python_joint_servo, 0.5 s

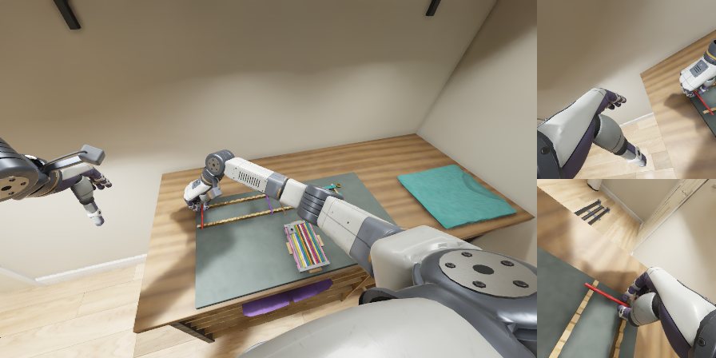R joints 53 13 -54 65 70 -66 -41, 614 11 842, 0 0 -100, 25 97 0, 1, tips 15 35 124, 16 58 126, 6 43 74, -10 40 66, -22 40 59. L joints 89 55 -80 118 61 -82 64, 546 201 1069, 0 0 -100, -100 0 0, 96, tips 15 12 123, 21 -106 124, 4 -106 125, -13 -107 122, -28 -104 102. Torso joints 717. Base. Camera 123 -34 1430, 64 -30 -71, -42 -91 0
right.servo_j([0.920, 0.219, -0.934, 1.140, 1.217, -1.150, -0.718])
right.gripper.move(0.001)
right.move_thumb(0.015, 0.035, 0.124)
right.move_index(0.016, 0.058, 0.126)
right.move_middle(0.006, 0.043, 0.074)
right.move_ring(-0.010, 0.040, 0.066)
right.move_little(-0.022, 0.040, 0.059)
left.servo_j([1.546, 0.952, -1.389, 2.061, 1.058, -1.426, 1.113])
left.gripper.move(0.096)
left.move_thumb(0.015, 0.012, 0.123)
left.move_index(0.021, -0.106, 0.124)
left.move_middle(0.004, -0.106, 0.125)
left.move_ring(-0.013, -0.107, 0.122)
left.move_little(-0.028, -0.104, 0.102)
torso.move(0.717)
base.move(0.000, 0.000, 0.000)

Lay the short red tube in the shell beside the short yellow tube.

right.servo_j([0.916, 0.214, -0.934, 1.127, 1.216, -1.143, -0.729])
right.gripper.move(0.000)
right.move_thumb(0.015, 0.039, 0.124)
right.move_index(0.016, 0.053, 0.125)
right.move_ring(-0.010, 0.040, 0.065)
